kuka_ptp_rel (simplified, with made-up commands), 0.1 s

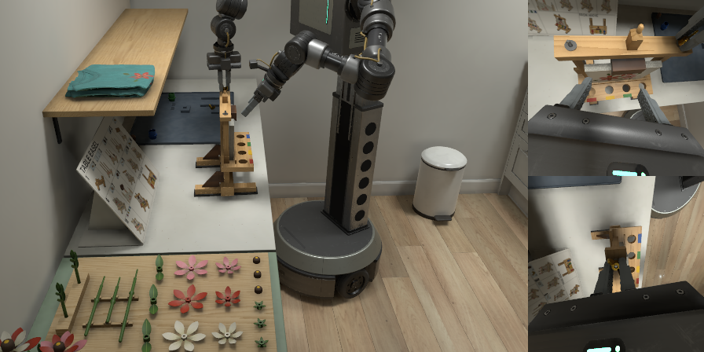R joints 104 -15 -113 64 -72 23 96, 549 63 1093, 1 -1 -100, -96 28 -1, 13. L joints 58 51 -55 121 -69 -23 -80, 536 220 1074, 46 -43 -78, -67 -74 1, 82. Torso joints 869. Base. Camera 1275 1605 1734, -43 -75 -51, -87 50 1

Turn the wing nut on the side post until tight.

R: PTP_REL {A1 0.30, A2 0.25, A3 -0.14, A4 0.42, A5 0.62, A6 0.23, A7 12.76}
R: GRIP(8.4)
L: PTP_REL {A1 0.22, A2 0.02, A3 0.03, A4 0.12, A5 -0.21, A6 0.13, A7 0.26}
SET_torso({t1 -1.6})
